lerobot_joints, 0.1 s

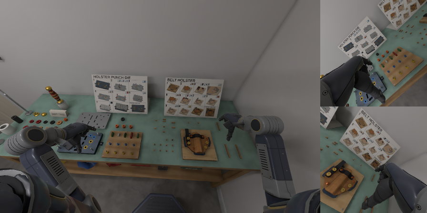R joints 78 32 -67 109 34 -81 -1, 462 -311 224, 1 0 -100, 100 6 1, 71, tips 15 -12 123, 15 105 124, 7 43 74, -10 40 66, -21 39 60. L joints 69 13 -22 118 36 -104 -40, 357 377 231, 0 -1 -100, -98 18 0, 71, tips 15 12 123, 15 -105 124, 6 -43 74, -10 -40 66, -22 -39 60. Torso joints 730. Base. Head 3 48. Camera 107 13 770, 67 3 -74, 5 -100 1
{"right_j1.pos": 77.7, "right_j2.pos": 32.0, "right_j3.pos": -66.6, "right_j4.pos": 108.9, "right_j5.pos": 34.1, "right_j6.pos": -81.0, "right_j7.pos": -0.9, "right_grip.pos": 74, "right_thumb_x.pos": 15.0, "right_thumb_y.pos": -12.3, "right_thumb_z.pos": 122.9, "right_index_x.pos": 15.1, "right_index_y.pos": 105.0, "right_index_z.pos": 123.9, "right_middle_x.pos": 6.6, "right_middle_y.pos": 43.4, "right_middle_z.pos": 73.8, "right_ring_x.pos": -9.6, "right_ring_y.pos": 39.8, "right_ring_z.pos": 66.4, "right_little_x.pos": -21.3, "right_little_y.pos": 39.2, "right_little_z.pos": 59.6, "left_j1.pos": 69.2, "left_j2.pos": 12.6, "left_j3.pos": -22.1, "left_j4.pos": 118.0, "left_j5.pos": 36.2, "left_j6.pos": -103.6, "left_j7.pos": -40.0, "left_grip.pos": 74, "left_thumb_x.pos": 15.2, "left_thumb_y.pos": 11.9, "left_thumb_z.pos": 122.8, "left_index_x.pos": 15.4, "left_index_y.pos": -105.3, "left_index_z.pos": 123.9, "left_middle_x.pos": 6.4, "left_middle_y.pos": -43.3, "left_middle_z.pos": 74.1, "left_ring_x.pos": -10.1, "left_ring_y.pos": -40.0, "left_ring_z.pos": 66.2, "left_little_x.pos": -21.6, "left_little_y.pos": -38.8, "left_little_z.pos": 59.7, "t1.pos": 729.7, "forward.pos": 0.0, "left.pos": 0.0, "turn_left.pos": 0.0, "pan.pos": 3.0, "tilt.pos": 48.0}

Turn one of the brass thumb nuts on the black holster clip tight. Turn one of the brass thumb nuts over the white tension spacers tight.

{"right_j1.pos": 77.5, "right_j2.pos": 32.1, "right_j3.pos": -66.6, "right_j4.pos": 108.9, "right_j5.pos": 34.0, "right_j6.pos": -81.0, "right_j7.pos": -0.7, "right_grip.pos": 75, "right_thumb_x.pos": 15.7, "right_thumb_y.pos": -11.9, "right_thumb_z.pos": 123.3, "right_index_x.pos": 15.0, "right_index_y.pos": 105.3, "right_index_z.pos": 123.5, "right_middle_x.pos": 6.6, "right_middle_y.pos": 43.5, "right_middle_z.pos": 73.5, "right_ring_x.pos": -9.7, "right_ring_y.pos": 39.8, "right_ring_z.pos": 66.5, "right_little_x.pos": -20.9, "right_little_y.pos": 39.1, "right_little_z.pos": 59.1, "left_j1.pos": 69.2, "left_j2.pos": 12.7, "left_j3.pos": -22.2, "left_j4.pos": 117.8, "left_j5.pos": 36.3, "left_j6.pos": -103.5, "left_j7.pos": -40.0, "left_grip.pos": 74, "left_thumb_x.pos": 16.1, "left_thumb_y.pos": 11.7, "left_thumb_z.pos": 123.2, "left_index_x.pos": 15.5, "left_index_y.pos": -105.3, "left_index_z.pos": 124.0, "left_middle_x.pos": 6.4, "left_middle_y.pos": -43.3, "left_middle_z.pos": 74.2, "left_ring_x.pos": -10.2, "left_ring_y.pos": -40.1, "left_ring_z.pos": 65.5, "left_little_x.pos": -21.4, "left_little_y.pos": -38.8, "left_little_z.pos": 59.7, "t1.pos": 729.6, "forward.pos": 0.2, "left.pos": -0.4, "turn_left.pos": 0.0, "pan.pos": 3.1, "tilt.pos": 48.0}
